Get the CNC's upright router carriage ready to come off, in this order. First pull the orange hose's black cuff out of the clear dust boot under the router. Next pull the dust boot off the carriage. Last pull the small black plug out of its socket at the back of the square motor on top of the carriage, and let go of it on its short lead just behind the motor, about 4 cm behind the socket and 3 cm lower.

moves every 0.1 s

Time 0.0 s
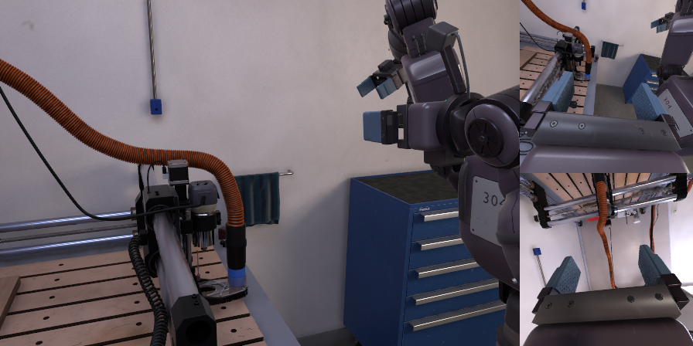C514 R581517560420555474530499405094e585466497 L549518392473511595596496528094e600584319

hold
R499503500 L499504500
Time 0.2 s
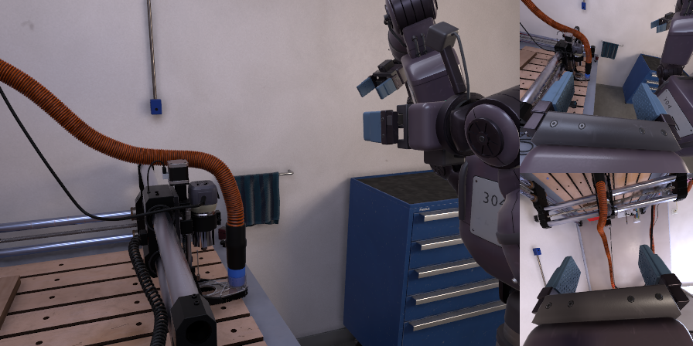C514 R581517560420555474530499405094e585466497 L549518392473511595596496528094e600584319

R497510499500500499500e504506497 L497512499500500499500e503506491
R496519499e505513496 L496523498e503513485
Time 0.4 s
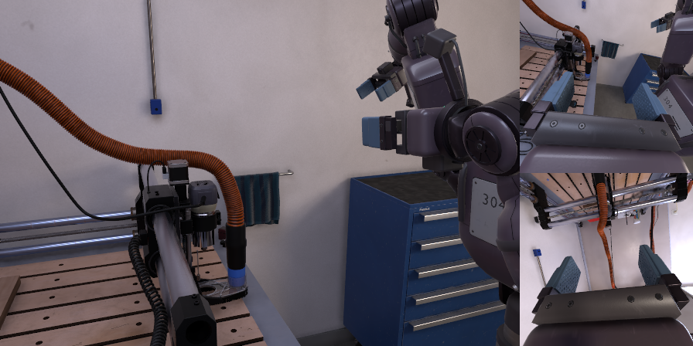C514 R580518560421555474530499405094e585466497 L548520392473512595596496528094e600585318

R496526498e504519497 L495530497e502519483
R496529498501500499500e502519500 L496530498501500500500e501522485
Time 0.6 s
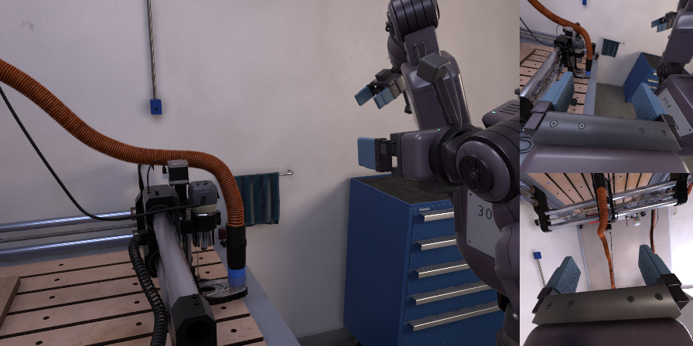C514 R579525559421556475530499405094e586470496 L547528391473512595596495528094e601589314

R499526500e500518501 L499525500e498520486
R502522501500500500500e490521506 L503520501500500500500e496517487
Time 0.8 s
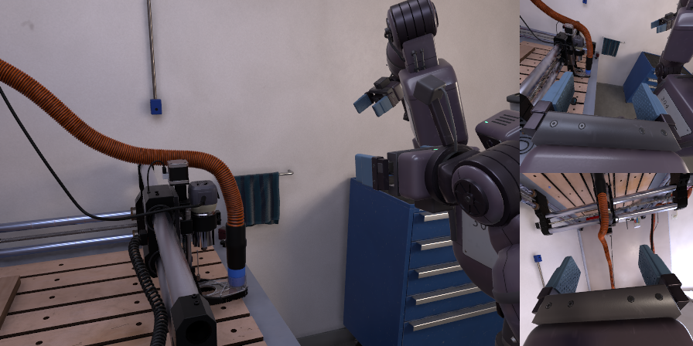C514 R579530559421556475530499405094e586474496 L547533391473511596596495528094e601594311

R504518501e478525511 L504515501e494512486
R504513502499500501500e475525513 L504509502500500501500e494506487
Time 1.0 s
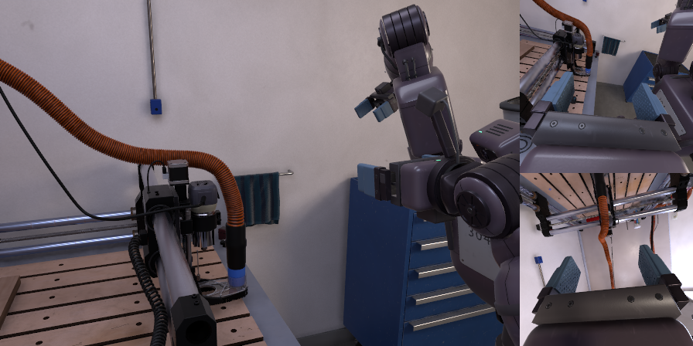C514 R580533559421556475530499405094e582478498 L548536391473511595596495528094e600596309

R504505502e486514510 L504500502e497499491
Re497504505
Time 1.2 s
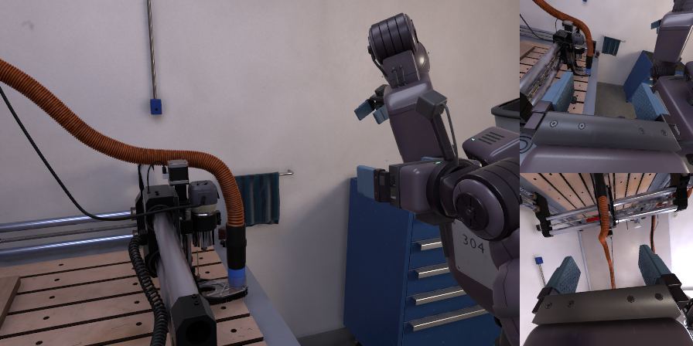C514 R580534560421555474530499405094e578482500 L548536392472511595596496528094e598597306

R504499501500500501500
L501503500500500500500
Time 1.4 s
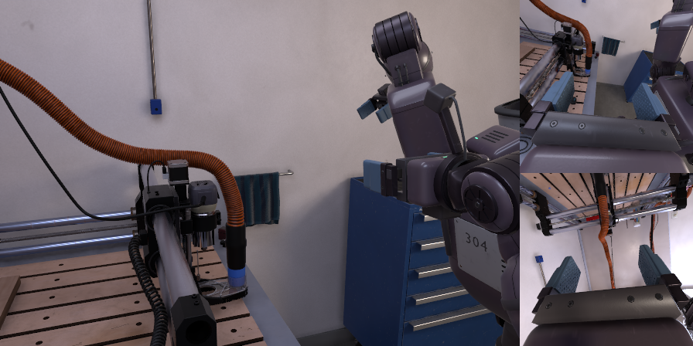C514 R582534560420554474530499405094e579482501 L550535392472511595596496528094e599596306

hold
hold
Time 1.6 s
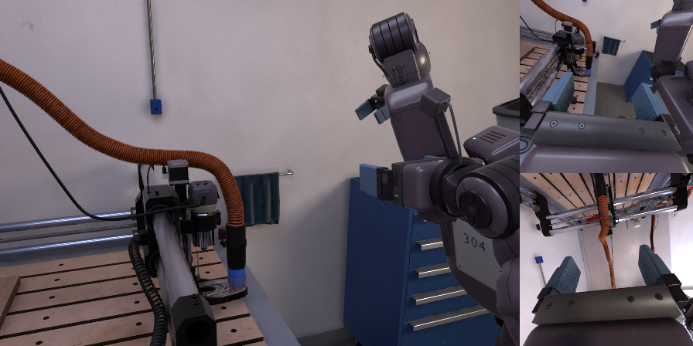C514 R580534560420555474530499405094e578482501 L548536392472511595596496528094e599596306

R497500501503503499500
R492501503507506497500 L501499500
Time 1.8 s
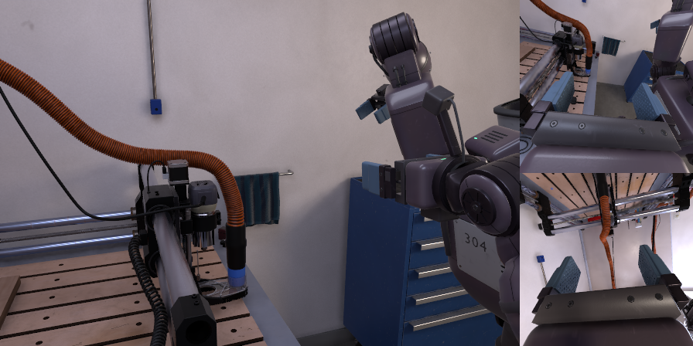C514 R580534560420556478528501404094e578482500 L549535392472511595596496528094e599596306

R484503503511509495500
R480504504514511493500
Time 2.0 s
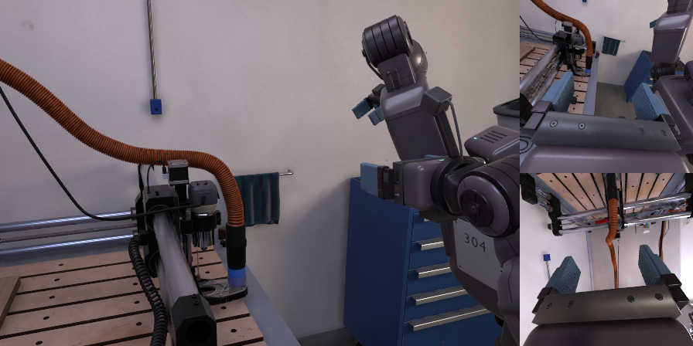C514 R576535561421560488522508403094e573484496 L548536392472511595596496528094e599596306

R481504505515512493500
R482503506515512494500
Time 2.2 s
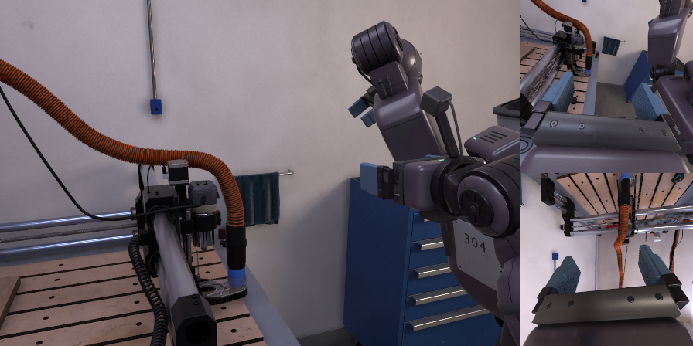C514 R574536562423564498516516403094e566488491 L549536392472511595596496528094e599596306

R481503506515512494500
R479503506515512493500
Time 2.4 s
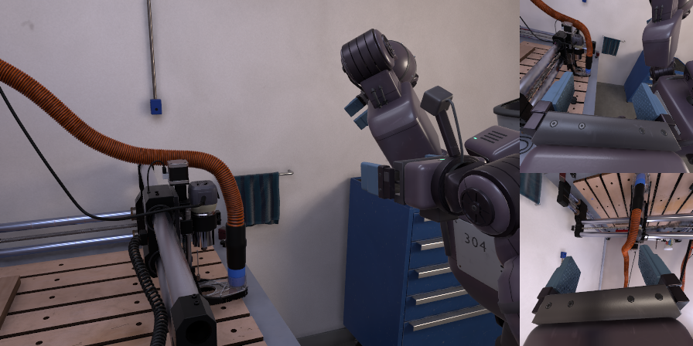C514 R569537563427567514507528404094e559493486 L549536392472511595596496528094e599596306

R479503506515512493500
R480503507516512494500e462537478
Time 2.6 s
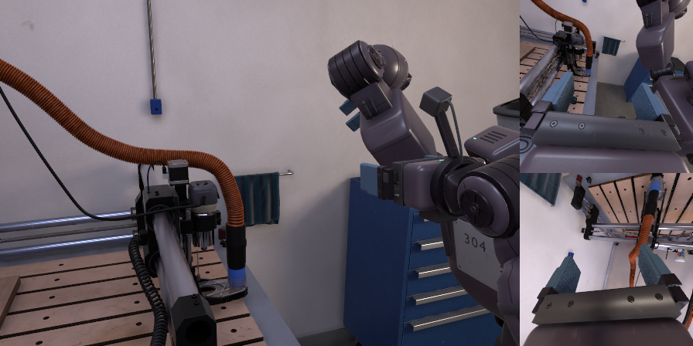C514 R565537565432569527501538407094e552499481 L549536392472511595596496528094e599596306

R481503507516512494500
R481503507516512494500
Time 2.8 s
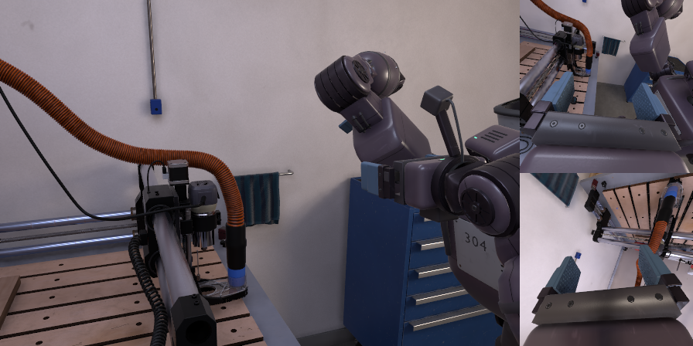C514 R561538566438567540495548412094e544507477 L549536392472511595596496528094e599596307

R479503507516511494500
R479503507516511494500
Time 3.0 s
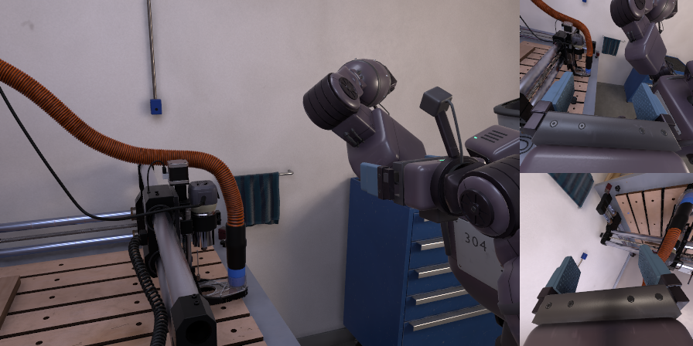C514 R558539567443565549492555417094e538516473 L549536392472511595596496528094e599596307

R479503508516511494500
R479503508516511494500
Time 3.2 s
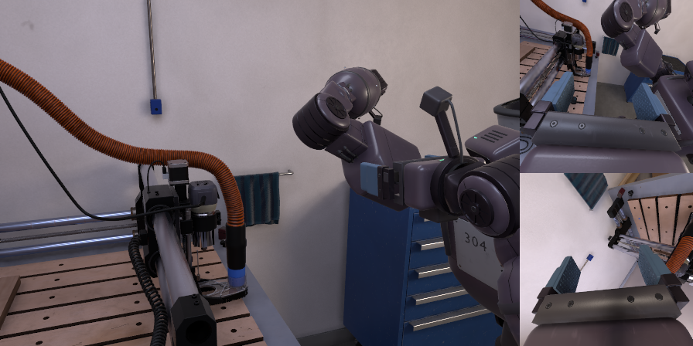C514 R553539569452560563488567427094e532526469 L549536392472511595596496528094e599596307

R478503508517511494500
R478503508517511494500
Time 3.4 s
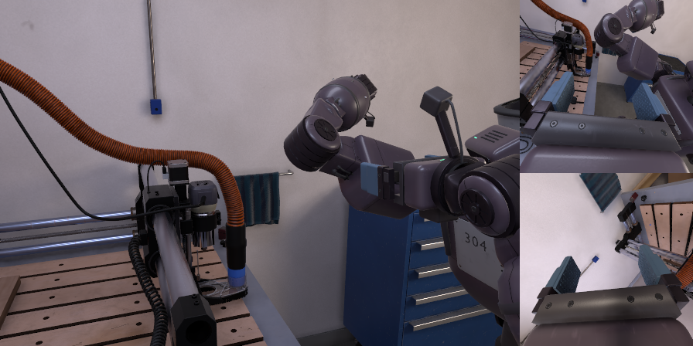C514 R548540571459554574486576436094e527538467 L549536392472511595596496528094e599596307

R478504508517510495500
R478504508517510495500
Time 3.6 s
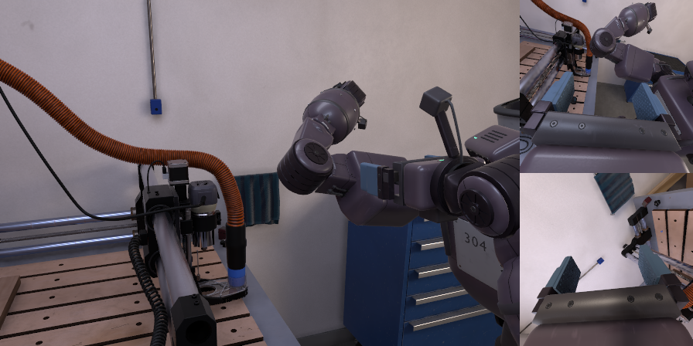C514 R544541573467546582484583447094e524550465 L549536392472511595596496528094e599596307

R478504509517510495500
R476504509517509494500
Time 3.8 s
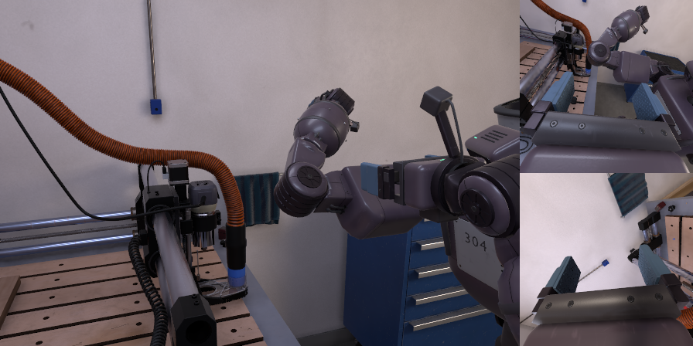C514 R541542574472540588484588455094e521563464 L549536392472511595596496528094e599596307

R476505510518509495500
R476506510518508495500e499559505
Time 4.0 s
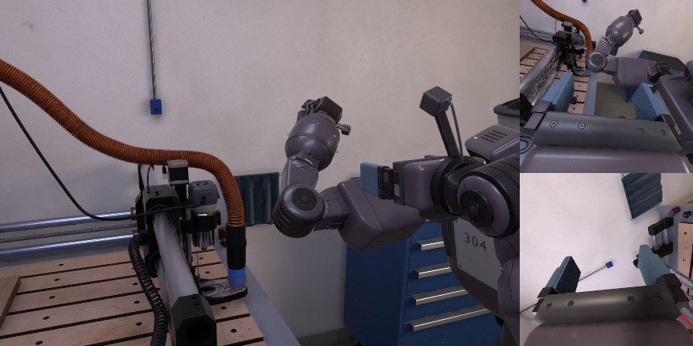C514 R535543577481527595485594471094e520575465 L549536392472511595596496528094e599596307

R476507511518508495500e501557507
R475507511519507495500e504555510
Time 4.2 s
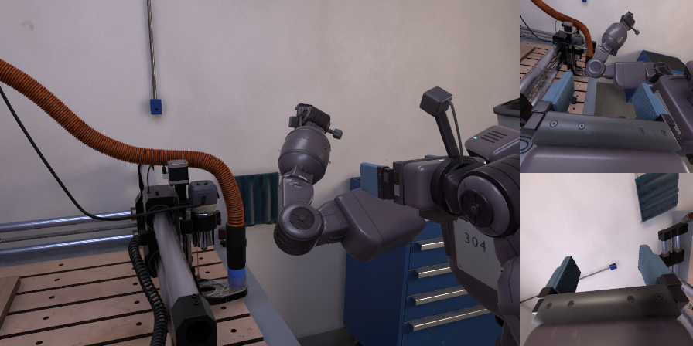C514 R530544579487515598488598483094e521586467 L549536392472511595596496528094e599596307

R475508512519507496500
R475509512519506496500
